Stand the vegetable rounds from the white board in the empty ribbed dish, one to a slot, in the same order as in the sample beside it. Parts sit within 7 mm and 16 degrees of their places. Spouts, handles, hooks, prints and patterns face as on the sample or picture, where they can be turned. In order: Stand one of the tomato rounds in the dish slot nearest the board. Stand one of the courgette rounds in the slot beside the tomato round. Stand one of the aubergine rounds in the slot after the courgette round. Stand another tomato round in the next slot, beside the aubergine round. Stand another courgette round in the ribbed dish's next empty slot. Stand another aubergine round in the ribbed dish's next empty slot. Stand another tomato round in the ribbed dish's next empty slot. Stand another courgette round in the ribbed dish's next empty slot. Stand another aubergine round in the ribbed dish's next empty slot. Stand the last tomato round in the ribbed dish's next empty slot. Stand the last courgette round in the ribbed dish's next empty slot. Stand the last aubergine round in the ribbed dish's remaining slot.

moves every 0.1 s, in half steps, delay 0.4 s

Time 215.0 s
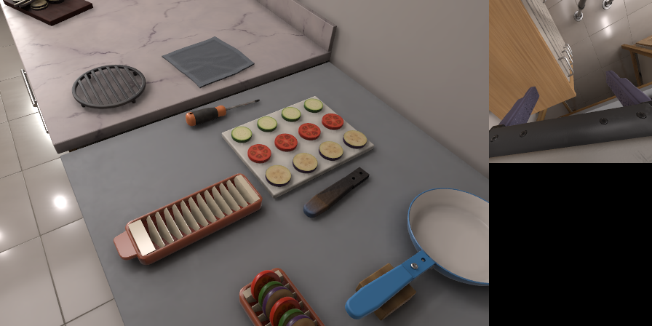C548 R408581217499600500469499595110e431548300

hold
B503501501
B511504505
B523509510
B535514516
B545518520
B553521524
B559524526
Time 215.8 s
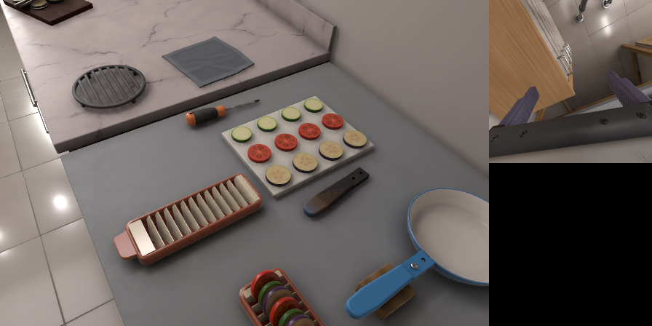C548 R410581219500600501468499595110e432547302

B562525528
B563526528
B561525528
B557523526
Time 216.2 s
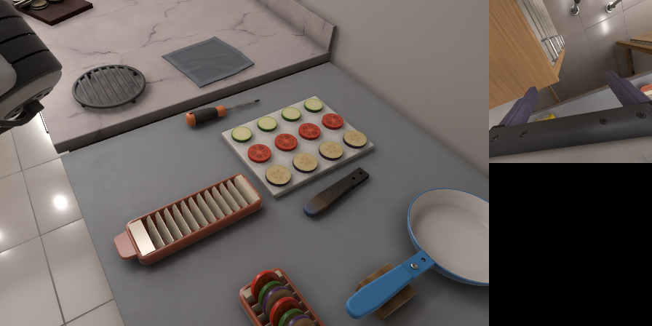C548 R428581240499600500463499593110e444547321

B552521523
B544518520
B534514516
B523509511
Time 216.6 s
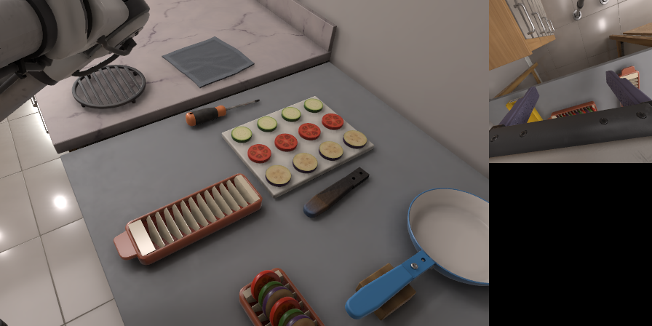C548 R453581272499600500455500589110e462548358

B512504505
hold
hold
hold
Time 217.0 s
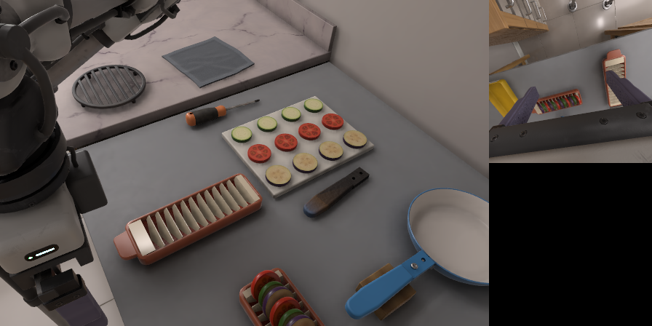C548 R464581290499600500450500587110e470548376

hold
hold
hold
hold
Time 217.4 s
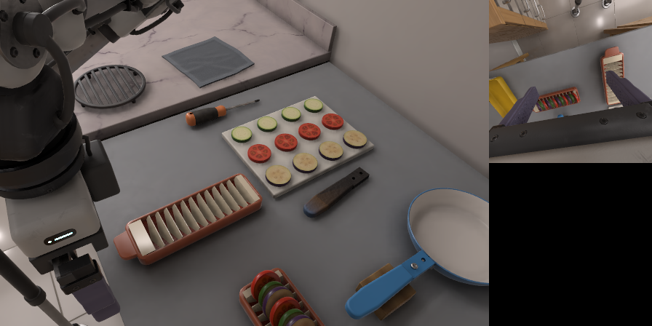C548 R465581290499600500450499587110e470548377

R504500506500496500500
R511498514500490500500
R523498527500478500500
R533496538500468500500
R544496552500458500500
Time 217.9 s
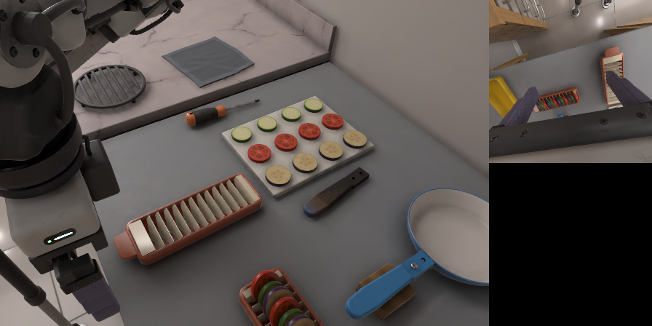C548 R465581291499600500450499587110e470548377

R549494559501454498500
R546494556501456498500
R540496546501464498500
R529498532500474500500
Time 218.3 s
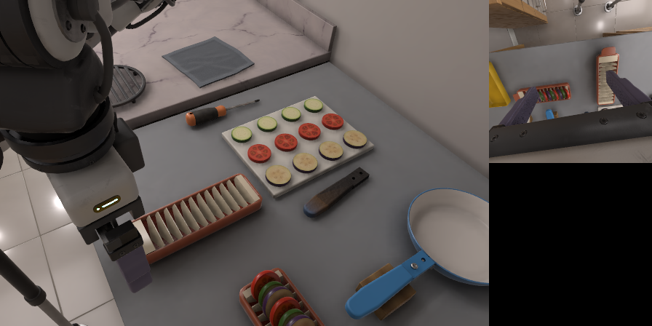C548 R471581299499600500432499574110e465548384

R517498519500484500500
R507498508
hold
R500500500
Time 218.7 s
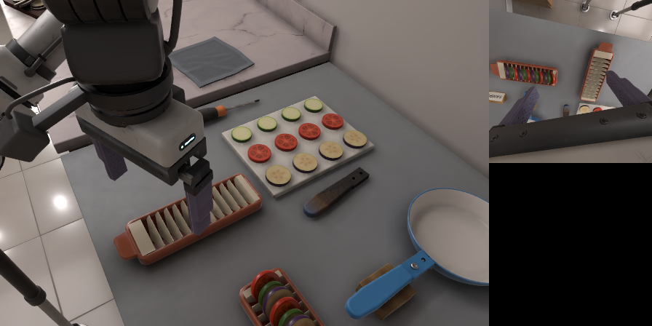C548 R479580308500600500416500554110e460548390

hold
R501502503500498500500
R505504507500494500500
R511508514500490500500
R522514528500480500500
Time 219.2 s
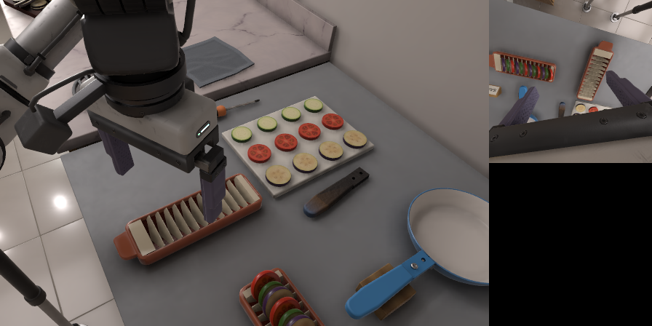C548 R481579309500600500414500550110e458548392

R532522544500468500500
R544528561500456500500
R553534574500448500500
R558538582498444499500
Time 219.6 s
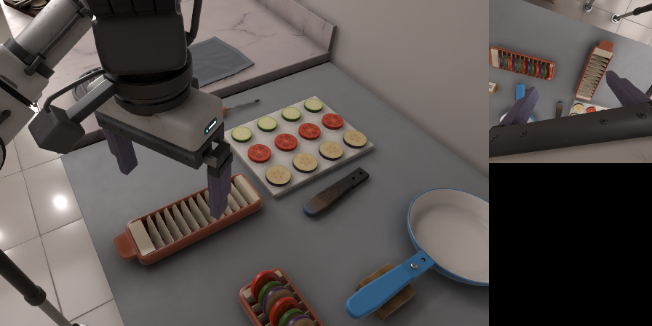C548 R483581312500600500410500543110e456549394

R560540582501442498460
R560540582501442498460
R559538580500442500460
R558538582500442500460
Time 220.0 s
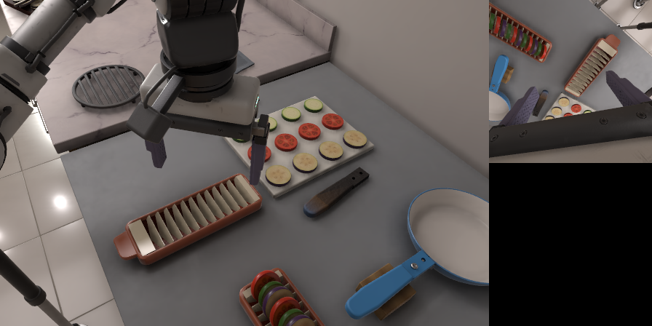C548 R493588327499600500400499509110e449552402

R560540582501442498470
R560540582501442498500
R558538582501442498500
R558538582500442500500
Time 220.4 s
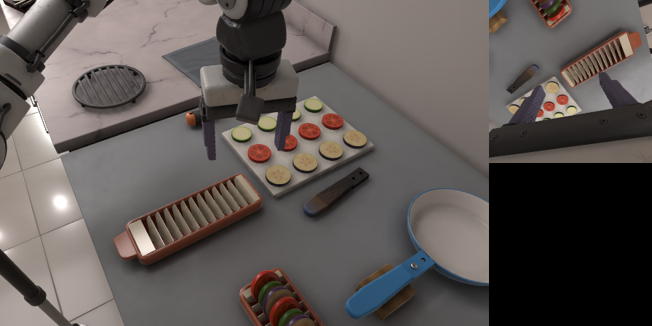C548 R505596344499600500405499468075e443554407

R561538581501442498500
R561540581501442498500
R559540580501442498500
R558538582500442500500
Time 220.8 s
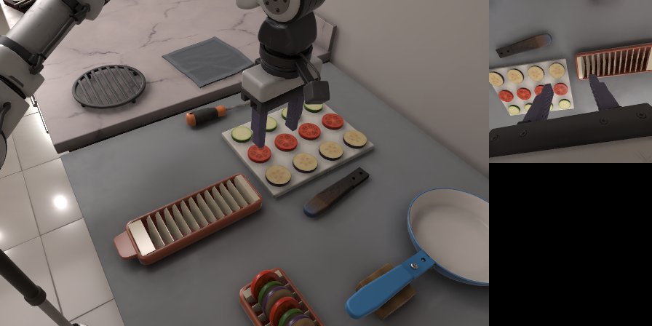C548 R516604359500600500424500436059e442556408

R558538582500444500500
R559538580501444498500
R559540580501442498500
R559538580501442498500
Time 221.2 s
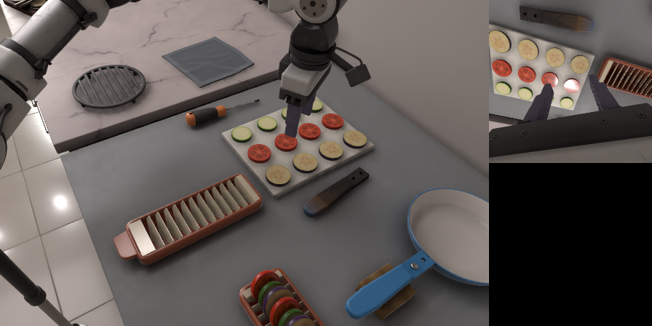C548 R530613378499600500462499408059e445560408

R561538581501442498500
R560538578501444498500
R557538574501446498500
R549534564501452498500
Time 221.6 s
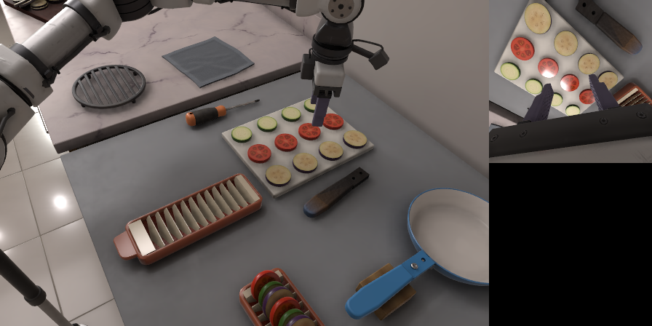C548 R540620393499600500497500400059e450564406

R542526551501462498500
R530516535501474498500
R519510520500484500500
hold
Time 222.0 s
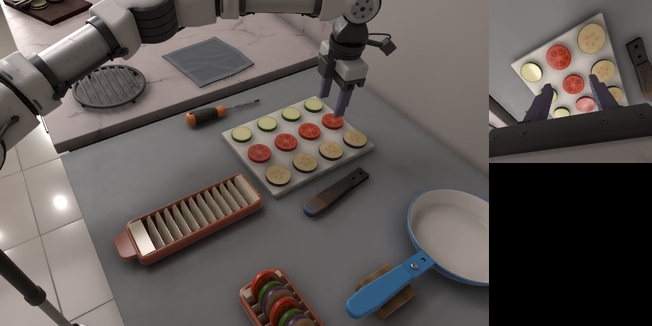C548 R553629411499600500540500409059e464573398

hold
R501500498501500498500
hold
hold
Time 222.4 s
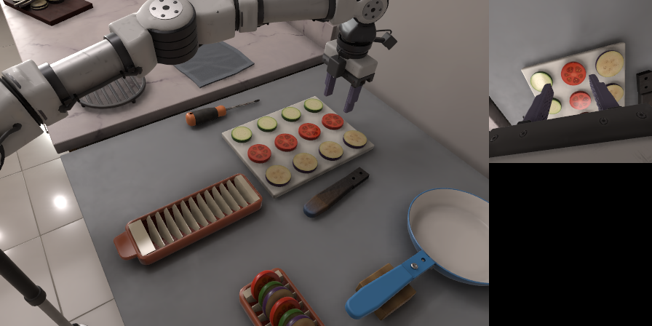C548 R557632417499600500553500415059e471576392

hold
hold
hold
R501500498
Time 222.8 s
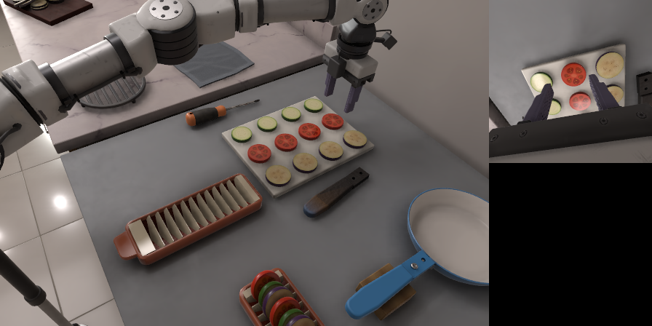C548 R557632416500600500553500415059e470576392

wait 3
R500512500
R499528497
R500548496
R500558496
R499550497
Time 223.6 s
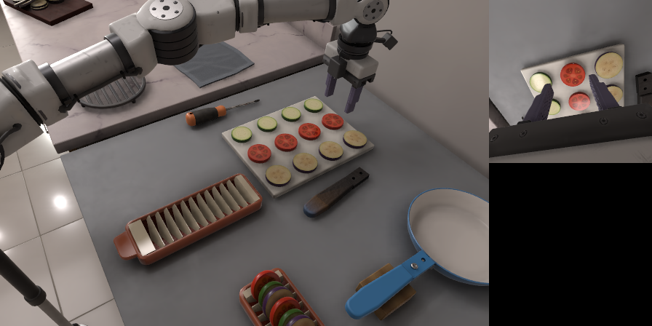C548 R558632416500600500553500415059e470576392

R498536499
R500518500
hold
hold
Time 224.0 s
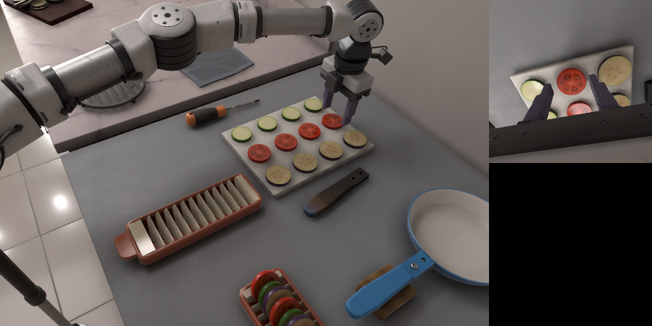C548 R557643415500600500553500415059e469581394

R500500500500500500485
hold
hold
hold
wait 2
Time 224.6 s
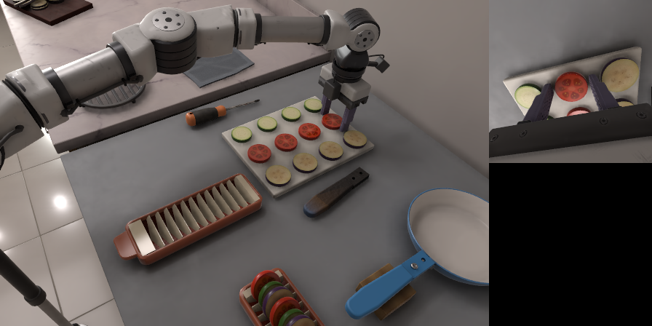C548 R557645415500600500553500415059e469582394

hold
hold
hold
R500486500501500498500
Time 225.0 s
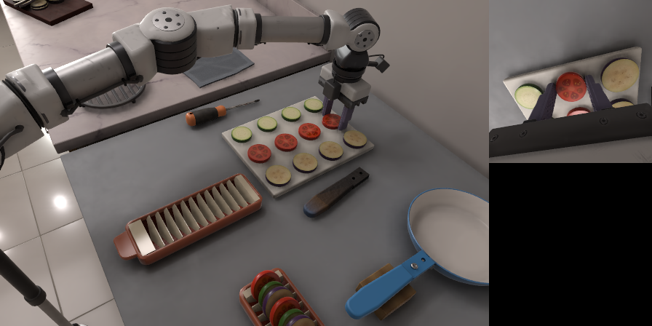C548 R557645415500600500553500415047e469582394

R499472497503500495500
R494456486505502489500
R485450466506504487500
R472458438504508487500
R460474414503510488500
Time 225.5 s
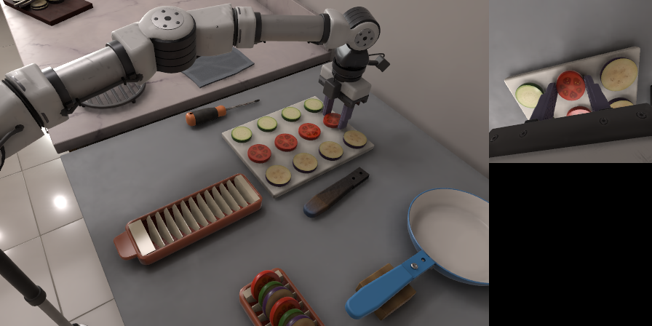C548 R557643415501600501553500415045e469582395

R454482402502512487500
R453482400502512487500
R453482400502512487500
R454482398503512488500
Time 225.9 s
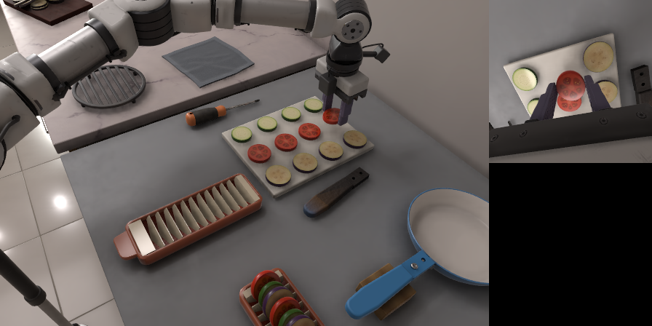C548 R552634403511599504548498412045e455572405

R454482398503512488500
R454484398502512487500
R453488400502512487500e485490504
R453492400503512488500e496506505
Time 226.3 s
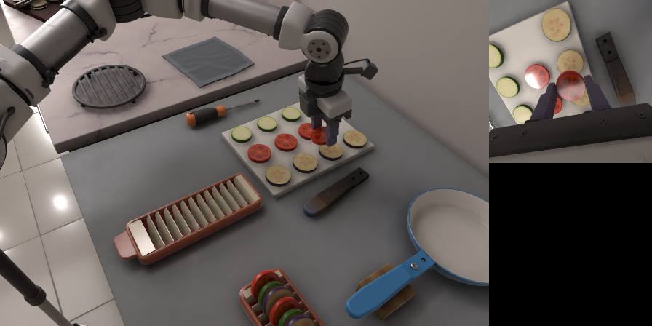C548 R542630382521598505540496409045e445564410

R454494398503512488500e505502498
R454496398505512489500
R454500398505512489500e523502489
R454500398503512488500e533520487
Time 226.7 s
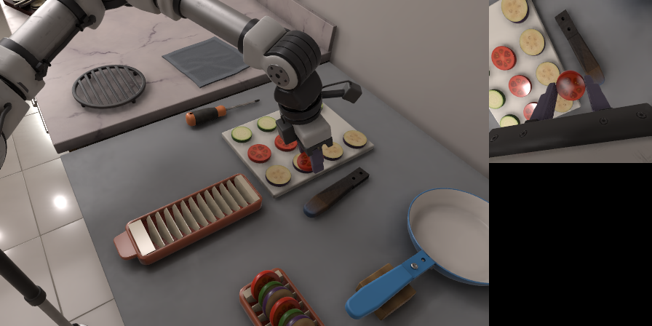C548 R532628361530595506532495405045e442561410

R453500400503512488500e539512479
R453500400506512487500
R455500400506510487500
R458502408505510489500e558500455
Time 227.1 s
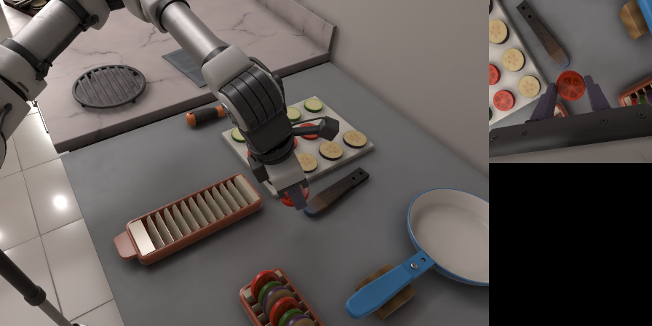C548 R523627340539592506524496403045e446562408

R469500432503508493500e551524467
R480500455502506496500e535522477
R490500480501502498500e517510488
hold
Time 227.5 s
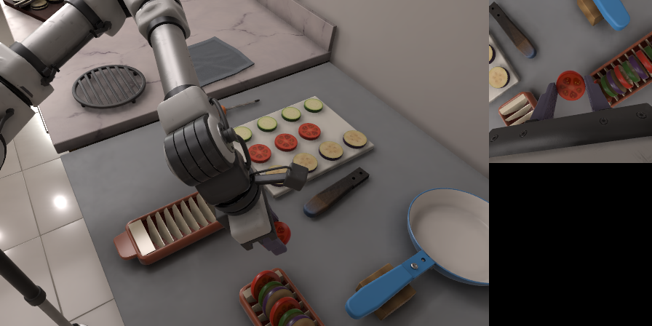C548 R514627322547588507517499401045e454560402

R500500500
hold
hold
hold
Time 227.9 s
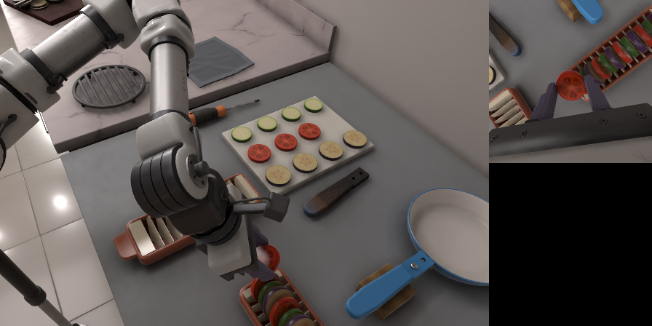C548 R511627314549587507513500401045e462563397

B500500504
B501500514
B503500530
B505500545
B507499558
B508499566
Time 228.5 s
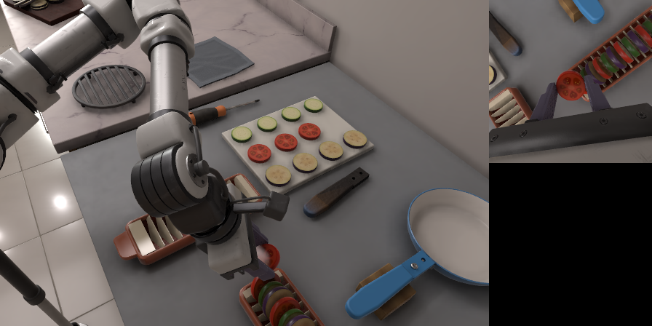C548 R511627316549587507515500401045e460563399

B508500570
B508500570
B507500566
B506500557
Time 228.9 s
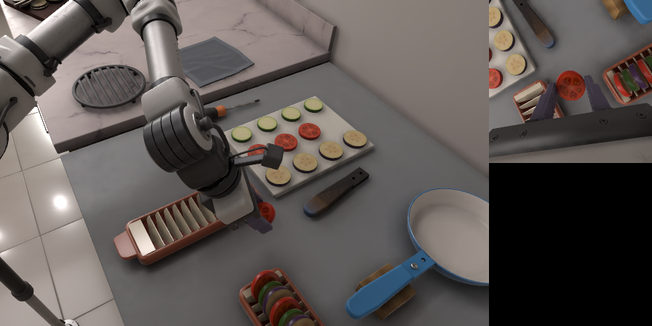C548 R509627342547587515530500405045e447563416

B505500545
B504500531
B502500515
hold
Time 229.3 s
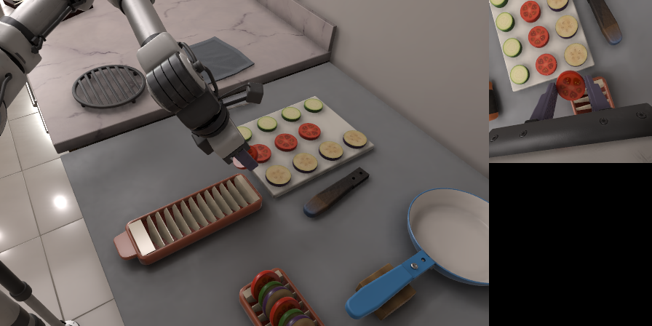C548 R503627370544587523546500411045e431563430

hold
hold
hold
R503502493502500496500
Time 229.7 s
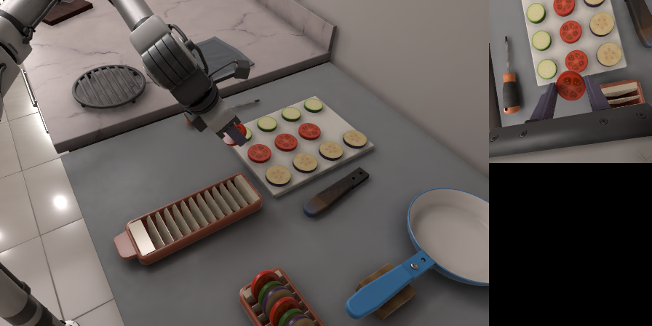C548 R498627383542587526553500415045e419563439

R508502484504500491500
R513506469510500485500
R519508456515500478500
R524508445518500473500
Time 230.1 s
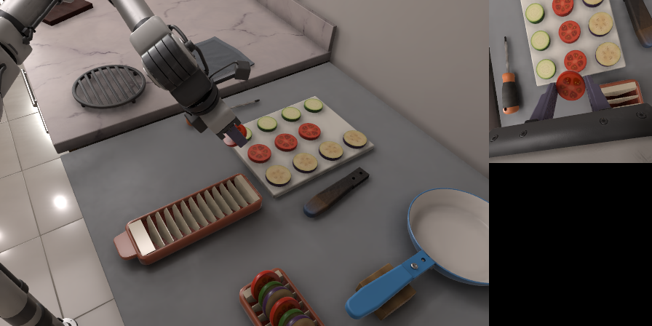C548 R498627382543586526552500415045e420563438

R526508442517500468500
R526508442517500468500
R523510447516500472500
R514516458512500479500
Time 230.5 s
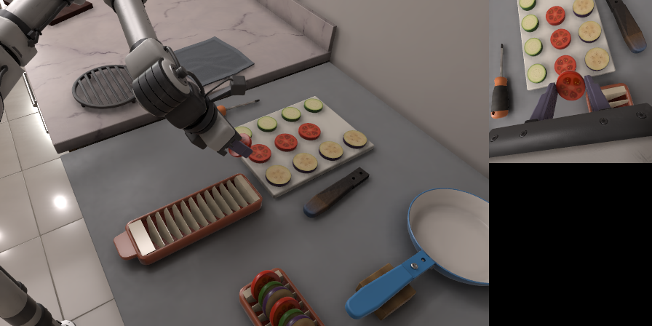C548 R501629375553578533552500415045e428562435

R503524470509500486500
R494530481
R488534488
R485530490
